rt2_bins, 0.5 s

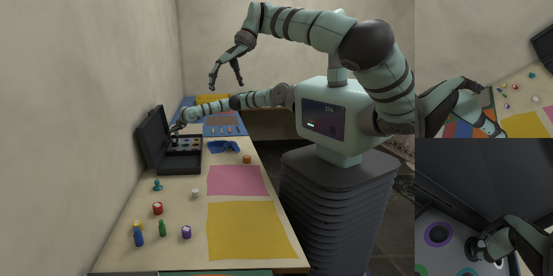R 537 -643 43, 0 0 -100, 72 -69 0, 18, tips 14 22 105, 18 52 105, 3 54 105. L 496 -38 448, 0 0 -100, -100 0 0, 81, tips 13 10 103, 18 -89 104, 3 -90 105. Base. Camera 807 548 548, -35 -86 -38, -92 39 -4

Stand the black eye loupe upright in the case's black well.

0 128 128 128 128 128 128 179 127 114 131 128 137 131 128 136 130 128 128 128 128 128 128 0 128 128 128 128 128 128 128 128 128 128 128 128
